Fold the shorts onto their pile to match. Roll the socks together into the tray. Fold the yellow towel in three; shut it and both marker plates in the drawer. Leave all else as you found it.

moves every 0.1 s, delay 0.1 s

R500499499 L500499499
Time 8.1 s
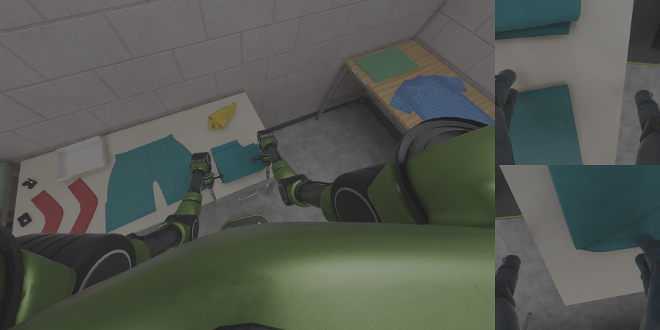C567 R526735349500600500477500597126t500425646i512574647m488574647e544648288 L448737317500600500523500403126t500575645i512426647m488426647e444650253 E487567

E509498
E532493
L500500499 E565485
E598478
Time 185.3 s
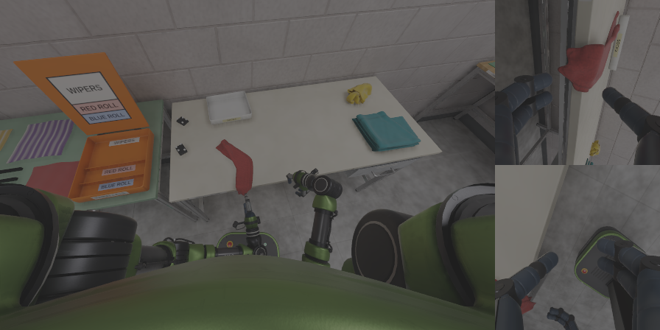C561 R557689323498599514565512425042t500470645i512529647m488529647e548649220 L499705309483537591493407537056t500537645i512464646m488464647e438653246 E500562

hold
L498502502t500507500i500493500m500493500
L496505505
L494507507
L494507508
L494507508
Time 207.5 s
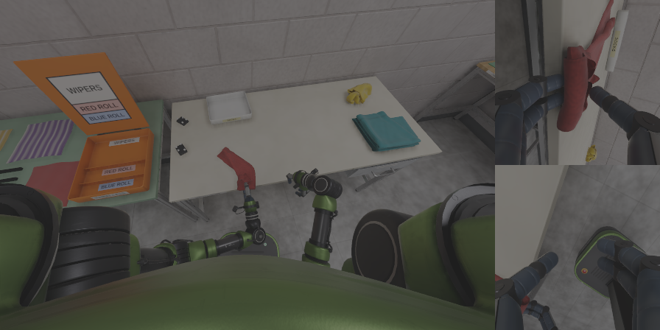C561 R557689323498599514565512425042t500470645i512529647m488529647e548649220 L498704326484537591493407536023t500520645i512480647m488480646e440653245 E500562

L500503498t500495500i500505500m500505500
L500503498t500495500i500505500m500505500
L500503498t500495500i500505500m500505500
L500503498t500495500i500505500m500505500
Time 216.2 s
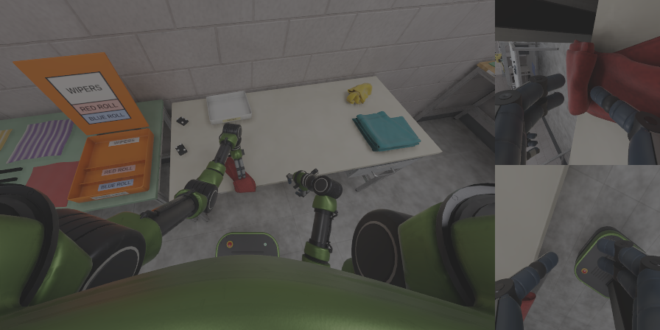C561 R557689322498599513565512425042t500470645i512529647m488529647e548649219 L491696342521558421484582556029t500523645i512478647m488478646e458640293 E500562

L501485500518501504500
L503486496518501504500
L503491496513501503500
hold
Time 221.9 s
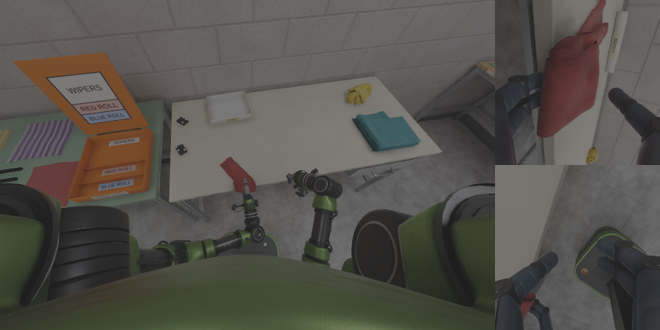C561 R557689323498599514565512425042t500470645i512529647m488529647e548649220 L497701328483538591493407537069t500544645i512458647m488457646e437653244 E500562

hold
hold
hold
L499501499t500496500i500504500m500504500
L500502498t500495500i500505500m500505500
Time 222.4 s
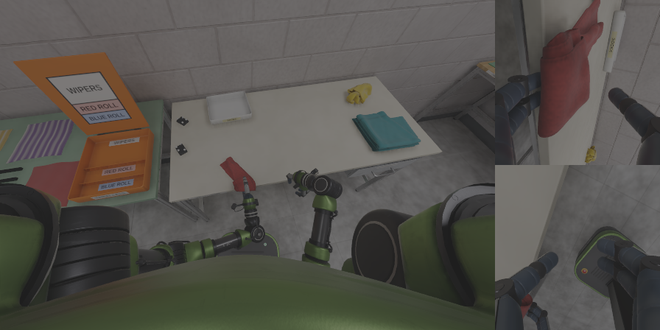C561 R557689323498599514565512425042t500470645i512529647m488529647e548649220 L497699328483538591493407537069t500544645i512458647m488458646e437653243 E500562

L500503498t500495500m500505500
L500503498t500495500i500505500m500505500
L500503498t500495500i500505500m500505500
L500503498t500495500i500505500m500505500
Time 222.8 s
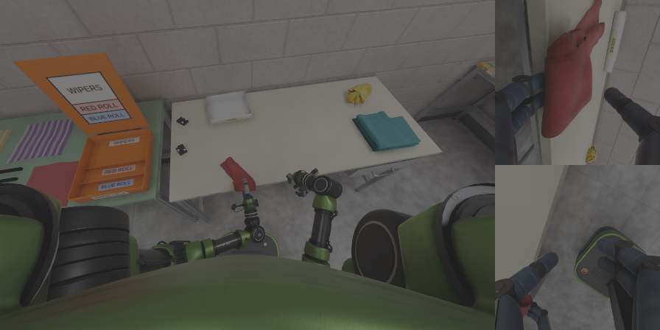C561 R557689323498599514565512425042t500470645i512529647m488529647e548649220 L497700327483538591493407537057t500538645i512463647m488463646e437653244 E500562

L500503498500500499500t500495500i500505500m500505500
L500503498t500495500i500505500m500505500
L500502498t500495500i500506500m500505500
L500502498t500495500i500506500m500505500
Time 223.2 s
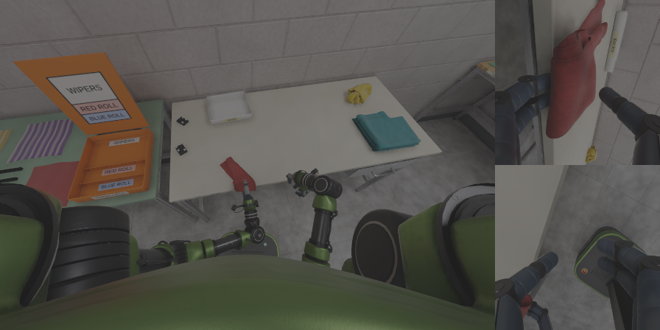C561 R557689323498599514565512425042t500470645i512529647m488529647e548649220 L497701327484538591493407537046t500532645i512469647m488469647e438653244 E500562

L500502498t500495500i500506500m500505500
L500503498t500495500i500506500m500505500
L500503498t500495500i500506500m500505500
L500503498t500495500i500506499m500505500
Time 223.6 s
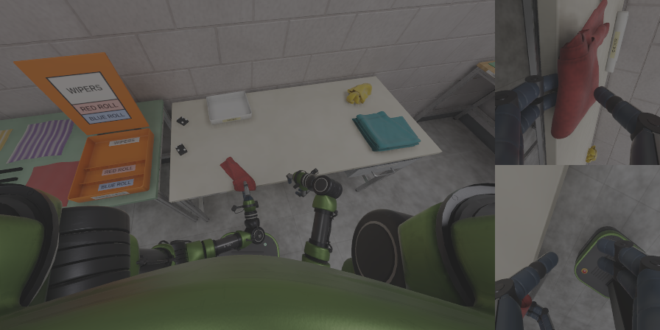C561 R557689323498599514565512425042t500470645i512529647m488529647e548649220 L497702326484538591493407537033t500526645i512476647m488475646e438653244 E500562

L500503498t500495500i500506499m500505500
L500503498t500495500i500506500m500505500
L500503498t500495500m500505500
L500503498t500495500i500505500m500505500
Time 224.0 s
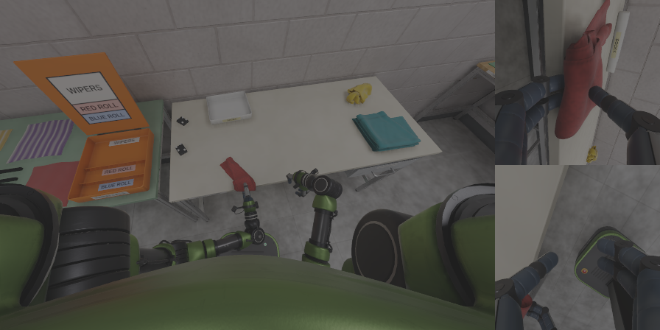C561 R557689323498599514565512425042t500470645i512529647m488529647e548649220 L497704326484538591493407537021t500520645i512482647m488480647e439653244 E500562

L500503498t500495500i500506500m500505500
L500502498t500495500i500506500m500505500
L500502498t500495500i500506500m500505500
L500503498t500494500i500506500m500505500
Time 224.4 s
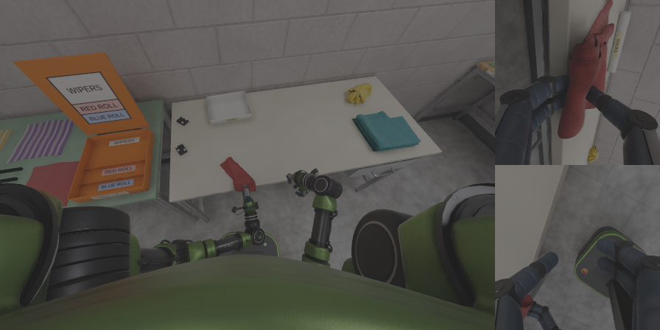C561 R557689323498599514565512425042t500470645i512529647m488529647e548649220 L497705325484538591493407537011t500515646i512487647m488486647e439653245 E500562

L500503498t500493499i500507499m500506499
L500503498t500497499i500508499m500506500
Li500506498m500507499
Li500503498m500507499
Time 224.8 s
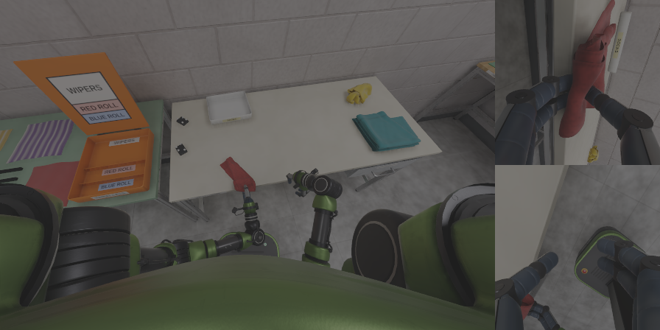C561 R557689323498599514565512425042t500470645i512529647m488529647e548649220 L498706325484538591493407537009t500515647i512490648m488489648e440653245 E500562

Lm500508499
hold
Lm500508499
Lt500490496i500507497m500508496
Lt500477489i500517493m500517491
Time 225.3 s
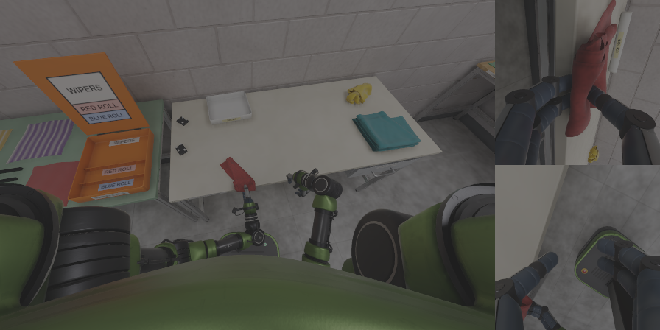C561 R557689323498599514565512425042t500470645i512529647m488529647e548649220 L498706325484538591493407537006t500515647i512491647m488494647e440653245 E500562

Lt500466480i500525487m500525485
Lt500464478i500527485m500527484
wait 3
L499499492
L497499484
L496499479500501501500
L495498478
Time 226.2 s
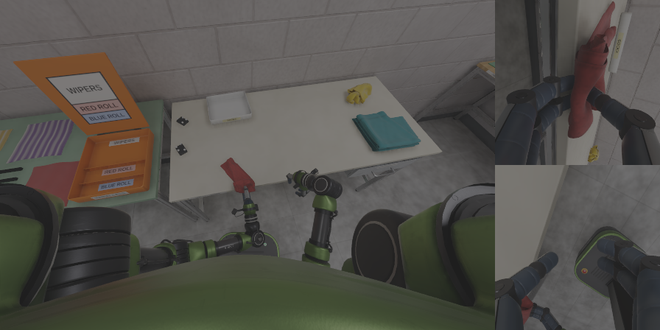C561 R557689323498599514565512425042t500470645i512529647m488529647e548649220 L497706321484538591493407537004t500514646i512492647m488495647e438653245 E500562

L495497478499500500500
L494496478498500500500
L494495478496500499500
L492495477495500499500
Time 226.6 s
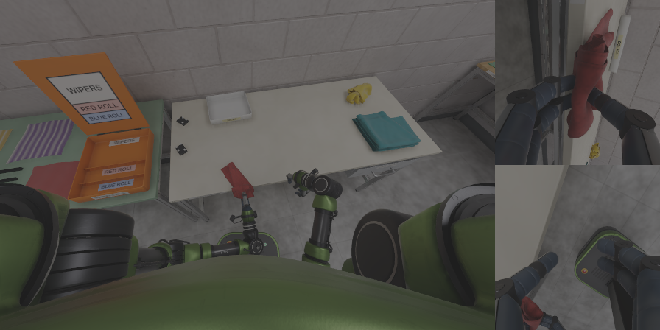C561 R557689323498599514565512425042t500470645i512529647m488529647e548649220 L495705314484539591493408539004t500514646i512492647m488495647e433653245 E500562

L492494480494500499500
L493493485493499499500
L495491492488499498500
L496489497484499497500
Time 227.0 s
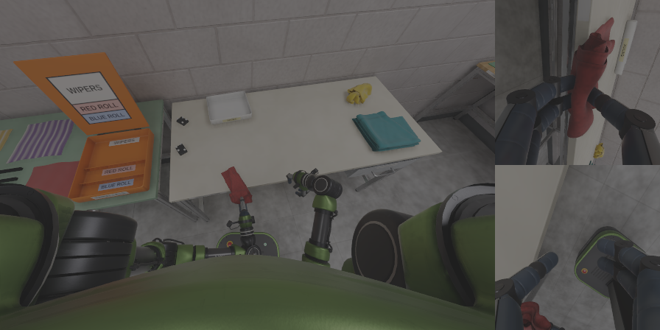C561 R557689323498599514565512425042t500470645i512529647m488529647e548649220 L493703307485547587492412546004t500514646i512492647m488495647e426652246 E500562

L496487501481498497500
L497486502480498497500
L497485503479498496500
L498485504480499496500t500466479
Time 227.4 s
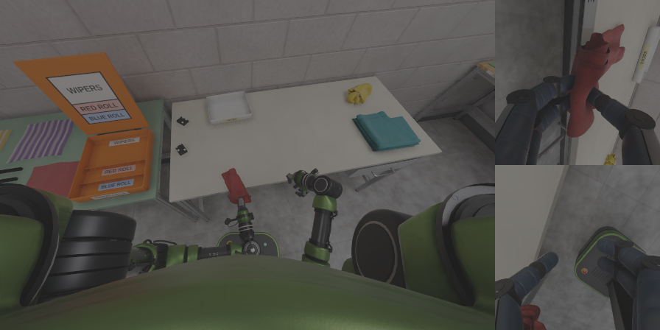C561 R557689323498599514565512425042t500470645i512529647m488529647e548649220 L492699307485567573487425565004t500514646i512491647m488494647e420650243 E500562

L497486505480499496500
L498487505480499496500
L498488506480498495500
L498489507480498495500
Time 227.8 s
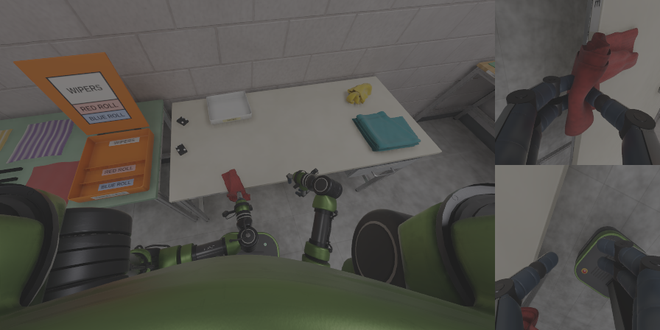C561 R558689323498599514565512425042t500470645i512529647m488529647e548649220 L491695308488584553482446582004t500513645i512491647m488493647e419649238 E500562

L497490510480498495500
L497490511480498495500
L497491513480498495500
L496492513480498495500
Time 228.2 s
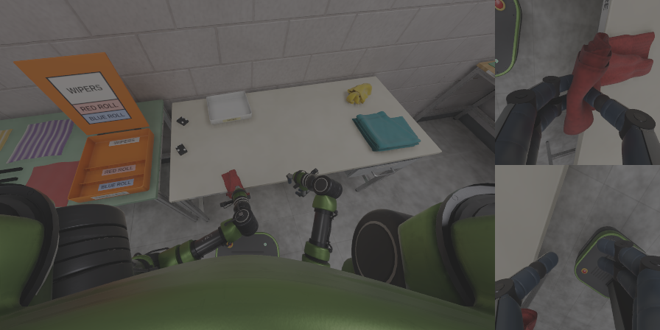C561 R557689323498599514565512425042t500470645i512529647m488529647e548649220 L490692311493595530477469592004t500513645i512491647m488493648e425651234 E500562

L496493514480498495500
L496494514480498495500
L496495515480498495500
L496496515480498495500t500468481
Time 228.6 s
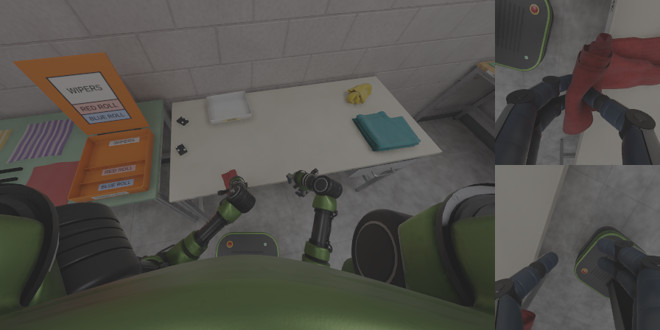C561 R557689323498599514565512425042t500470645i512529647m488529647e548649220 L488689317500600502473498596004t500512644i512490648m488492648e436653237 E500562

L496498515481497494500
L496500514481496494500
L496502514481496494500
L495503515480496494500
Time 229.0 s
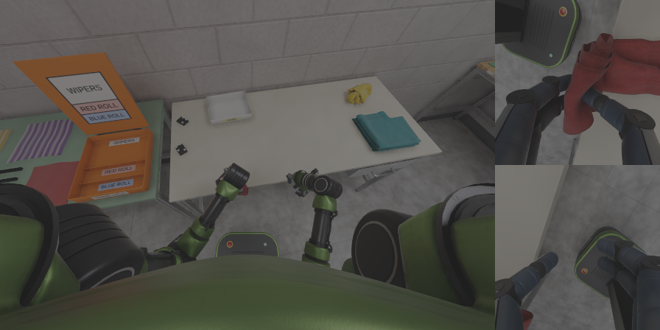C561 R557689323498599514565512425042t500470645i512529647m488529647e548649219 L487689321507598481471520593004t500512644i512490648m488492648e445653246 E500562

L495504515480497493500
L495505516481496493500
L495506515481496493500
L495506514481496494500
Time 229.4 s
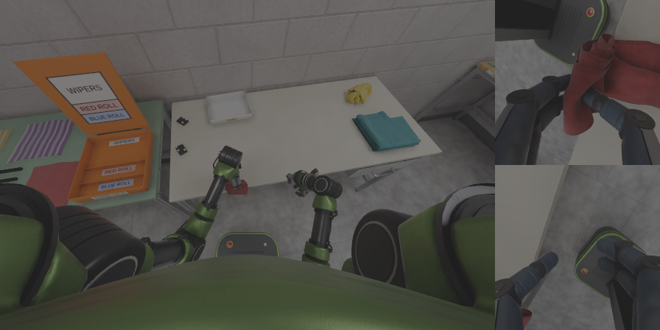C561 R557689323498599514565512425042t500470645i512529647m488529647e548649219 L486691326517588455470548582003t500511644i512490648m488491648e450653259 E500562

L496507513481497493500
L496508512481497493500
L496510512481497492500t500470482
L496513511481497492500
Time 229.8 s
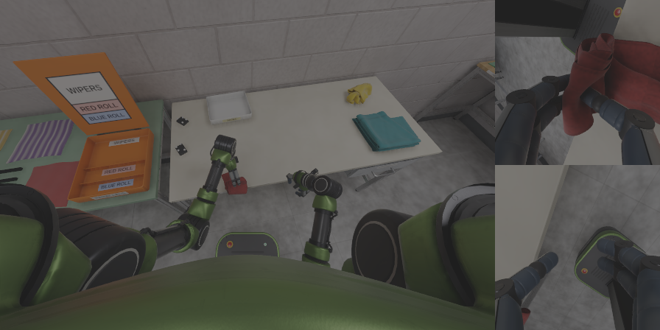C561 R557689323498599514565512425042t500470645i512529647m488529647e548649219 L485694330526575438471567569003t500510643i512489648m488491649e452650271 E500562

L496515511481497492500m500530482
L496515509483497493500
L497510506489497495500
hold
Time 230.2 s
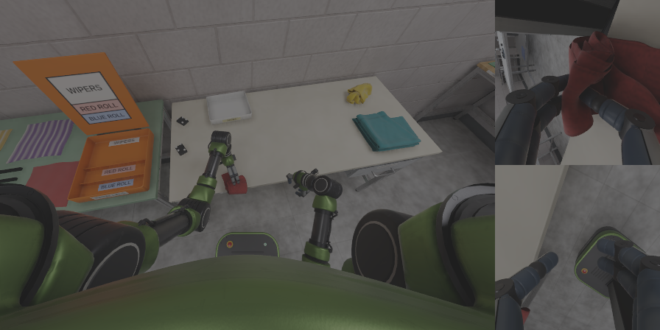C561 R557689322498599514565512425042t500470645i512529647m488529647e548649219 L484698334534556424477583551003t500509643i512489648m488491649e452646283 E500562

L499501500499499499500
L500500498500500500500
hold
hold
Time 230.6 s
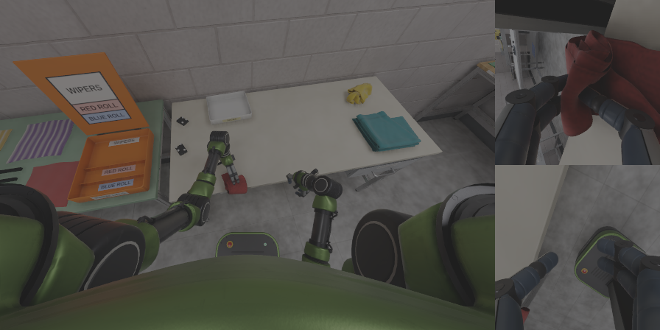C561 R557689322498599514565512425042t500470645i512529647m488529647e548649219 L483699334536553423478585548003t500509643i512489648m488490649e452645284 E500562

hold
hold
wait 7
L499500502
L498500504
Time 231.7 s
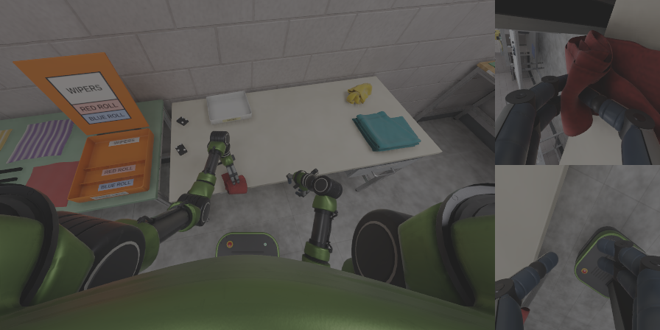C561 R557689322498599514565512425042t500470645i512529647m488529647e548649219 L483699334536553423477585548003t500509643i512489648m488490649e452645284 E500562

L497500506
L497501507
L496501507
L496501507
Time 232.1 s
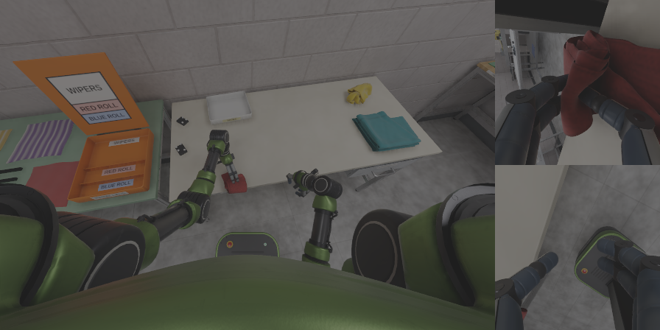C561 R557689322498599514565512425042t500470645i512529647m488529647e548649219 L482700337536553423478585548003t500509643i512489648m488490649e452644287 E500562

L497501506
L497501506
hold
hold
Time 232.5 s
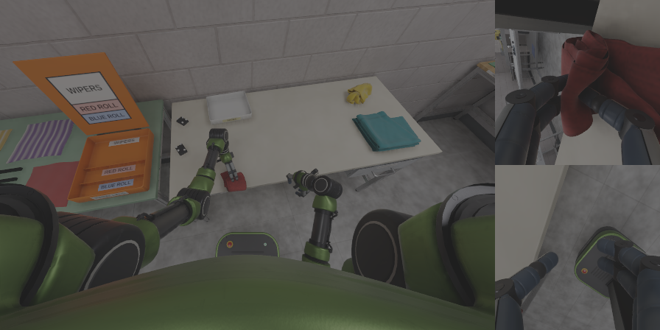C561 R557689322498599514565512425042t500470645i512529647m488529647e548649219 L481700339536553423478585548003t500509643i512489648m488490649e452643289 E500562

hold
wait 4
L500498499
L500497499t500478488i500523487m500524486
L500496499t500495497i500507494m500506494
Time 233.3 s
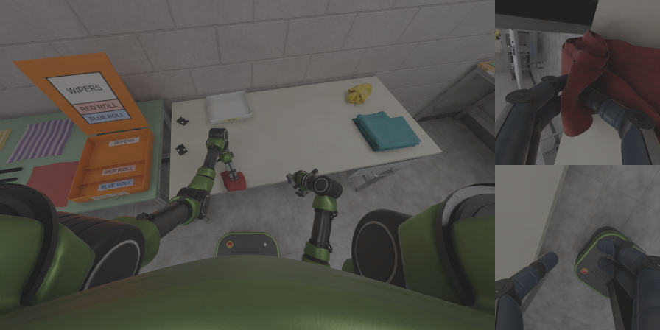C561 R557689322498599514565512425042t500470645i512529647m488529647e548649219 L481700339536553423477585548003t500509643i512488648m488490649e452643289 E500562

L500496499t500510502i500493498m500491497
L500496498t500514503i500490499m500488498
L500497498t500515503i500490500m500488499
L500497498m500493500
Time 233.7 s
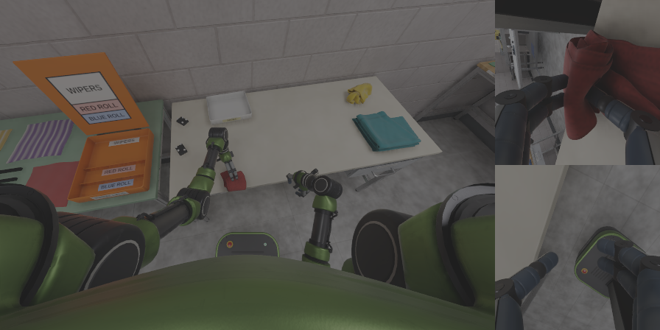C561 R557689322498599514565512425042t500470645i512529647m488529647e548649219 L481699339536553423477585548025t500522645i512479647m488479646e452643288 E500562

L500496499t500502500i500498500m500498500
hold
Lt500498500i500501500
Lm500501501
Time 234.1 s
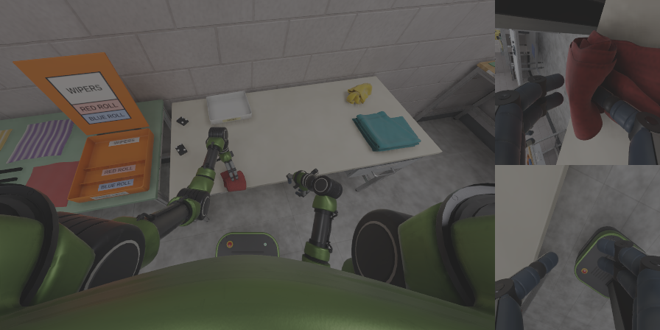C561 R557689322498599514565512425042t500470645i512529647m488529647e548649219 L481698339536553423477585548029t500524646i512478647m488477647e452643288 E500562

hold
Lm500501500
L500500500
L497500507
L493500514
L490498520502499501500
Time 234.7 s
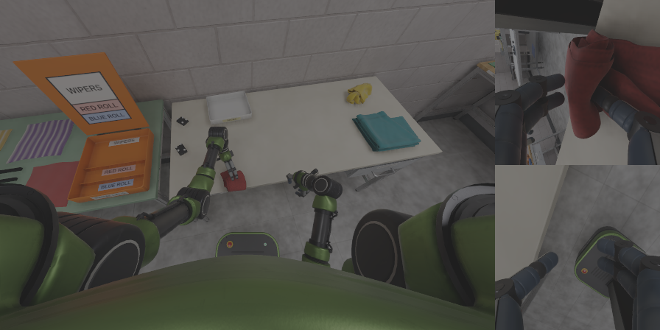C561 R557689322498599514565512425042t500470645i512529647m488529647e548649219 L481698341536553423477585548028t500523646i512478647m488478646e452642291 E500562

L489496520504499502500
L491490517507500503500
L493485513510501504500
L497482507514502506500
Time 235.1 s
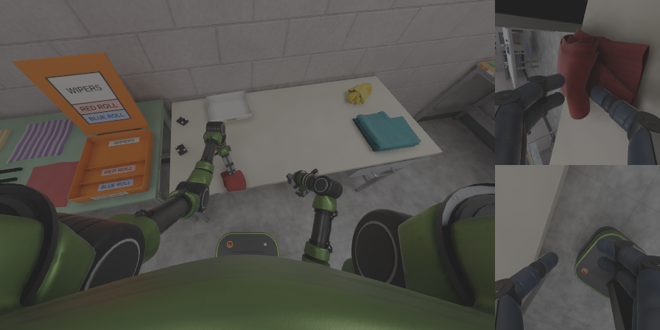C561 R557689322498599514565512425042t500470645i512529647m488529647e548649219 L477695348534560428475580554028t500523646i512478647m488478646e451641293 E500562

L500483501516503506500
L501488498512502505500
hold
hold
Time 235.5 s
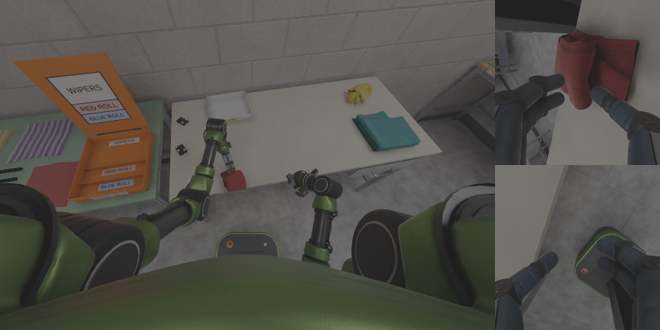C561 R557689322498599514565512425042t500470645i512529647m488529647e548649219 L477691349529572437471569566028t500523646i512478647m488478646e452644287 E500562

hold
L501494498506502502500t500504500i500496500m500495500
L503488495513504505500t500512500i500488500m500487500
L505484492518504507500t500520500i500480500m500480500
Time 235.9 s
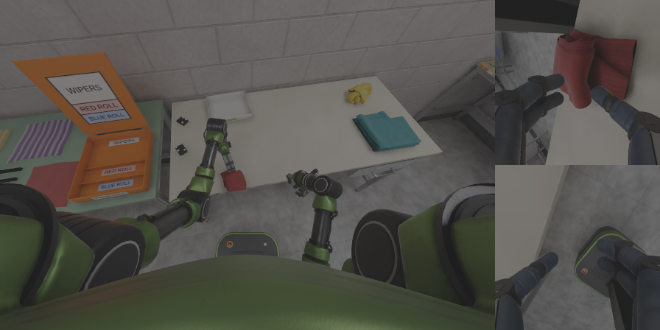C561 R558689322498599513565511425042t500470645i512529647m488529647e548649219 L477690348525577441471564571037t500528646i512474647m488474646e452645284 E500562

L505484491519504508500t500519500i500480500m500480500
L505486490519504507500
L505489490519504507500
L505493489519504507500
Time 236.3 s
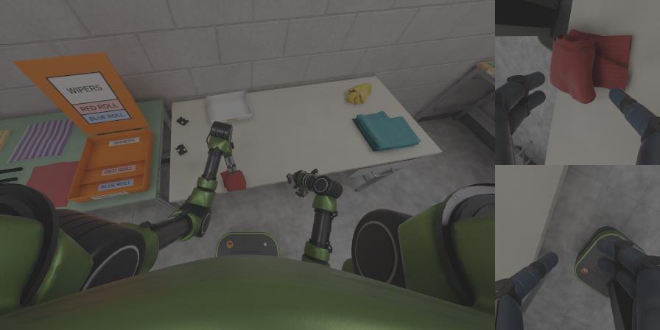C561 R557689322498599514565512425042t500470645i512529647m488529647e548649219 L479685346515591461470542585074t500546646i512455647m488455647e453649273 E500562

L505495489519504507500
L505497487519504506500
L505499485520504505500
L505500482520504505500
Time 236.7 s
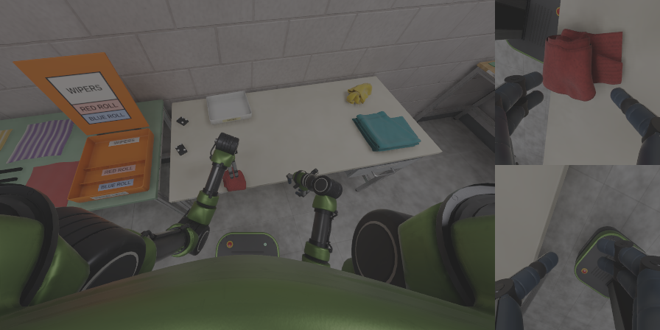C561 R557689322498599514565512425042t500470645i512529647m488529647e548649219 L480684343506598483472518594076t500547646i512454647m488454646e450652259 E500562

L505500481520503505500
L505499480520503505500
L506500479520503505500
L506500478520504505500
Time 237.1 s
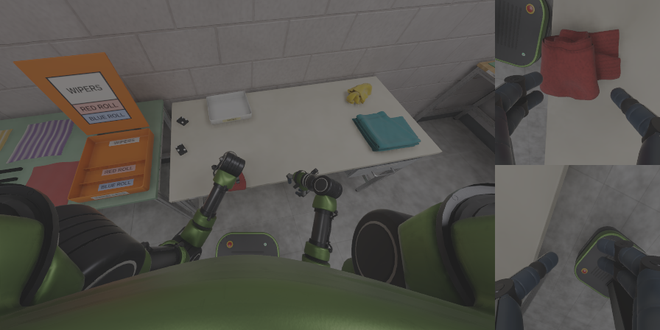C561 R557689323498599514565512425042t500470645i512529647m488529647e548649220 L482684337499600508475492596076t500547646i512454647m488454646e444653244 E500562

L505500477520504504500
L505500477520504504500
L504501478520503504500
L504501479521503505500
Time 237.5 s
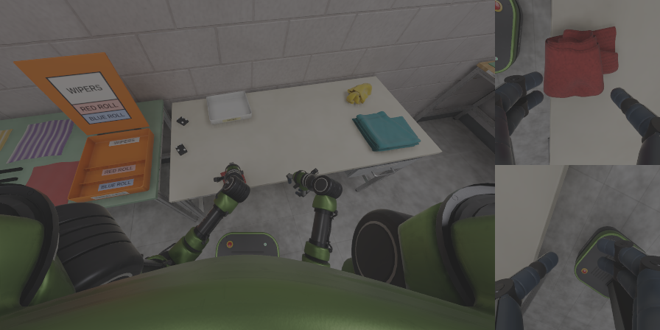C561 R557689323498599514565512425042t500470645i512529647m488529647e548649220 L484684329493593536481464591076t500547646i512454647m488454646e432652233 E500562

L503502480521503505500
L504504480520502504500
L503507480520501504500
L503511480520500504500
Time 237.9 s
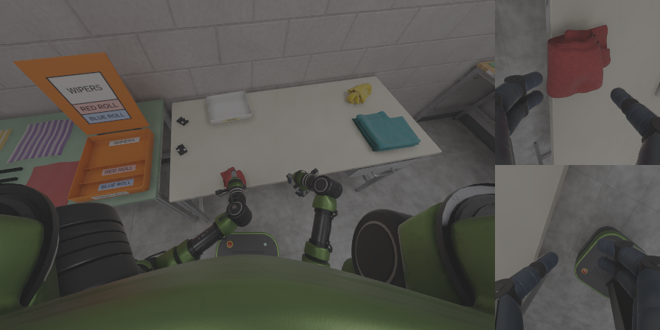C561 R557689323498599514565512425042t500470645i512529647m488529647e548649220 L486685323490582556485443581076t500547646i512454647m488454646e421649232 E500562

L503515481521500504500
L503517483521500503500
L503519486521500503500
L502520489521500503500
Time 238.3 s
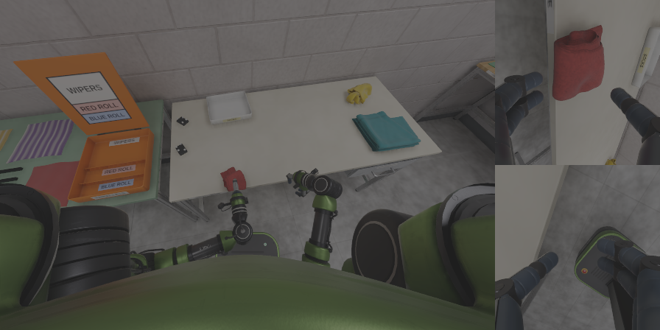C561 R558689323498599514565512425042t500470645i512529647m488529647e548649220 L487691317486562577489421561076t500547646i512454647m488454646e417649237 E500562

L502521492520500504500
L501523495520500504500
L501524496519500503500
L501517498513500502500
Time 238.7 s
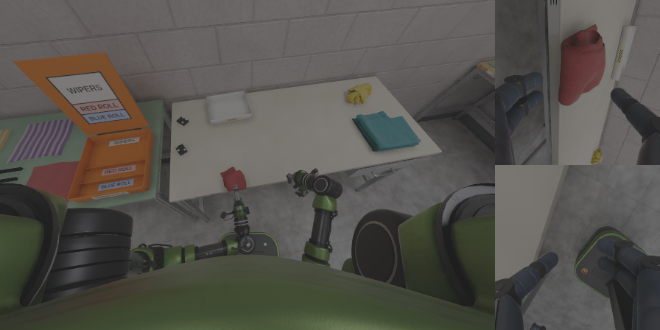C561 R557689323498599514565512425042t500470645i512529647m488529647e548649220 L487698315484543589492410542076t500547646i512454647m488454646e423651242 E500562

hold
hold
L499500499
hold
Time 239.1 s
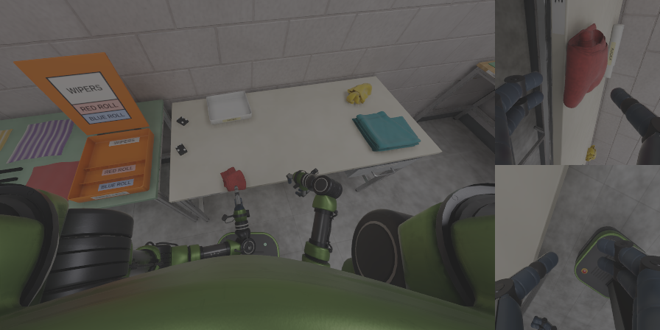C561 R557689323498599514565512425042t500470645i512529647m488529647e548649220 L487700315483538591493407537076t500547646i512454647m488454646e425651242 E500562

L499499500499500500500t500505500i500496500m500496500
L500497505495499499500t500513500i500487500m500487500
L499493511490499498500t500514500i500486500m500486500
L499491515486498497500
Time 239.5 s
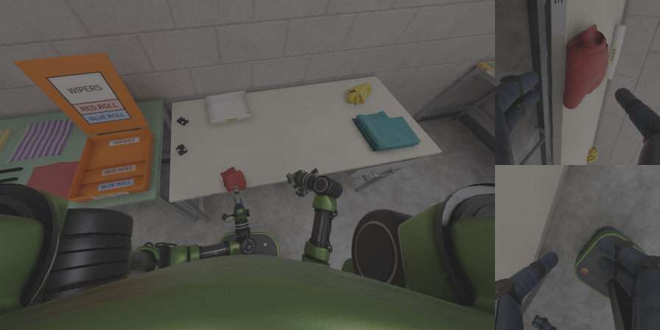C561 R557689323498599514565512425042t500470645i512529647m488529647e548649220 L487699317483543589492410542097t500557646i512444647m488444647e424651241 E500562

L498491516484498497500
L497492516482497497500
L497493517481497496500
L497495517481497496500
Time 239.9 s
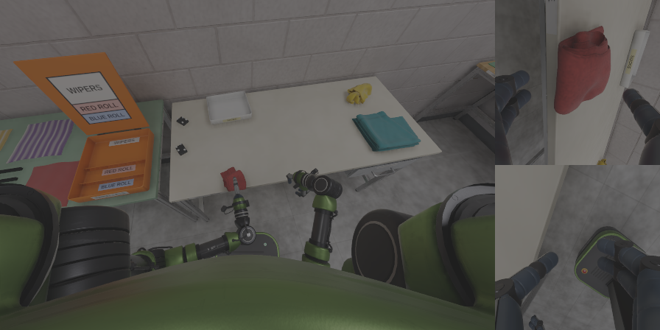C561 R558689323498599514565512425042t500470645i512529647m488529647e548649220 L486697323482562576486421560105t500561646i512440647m488440647e423650237 E500562

L498498517480497495500
L497500517480497495500
L497502516479497494500
L496503514480497494500
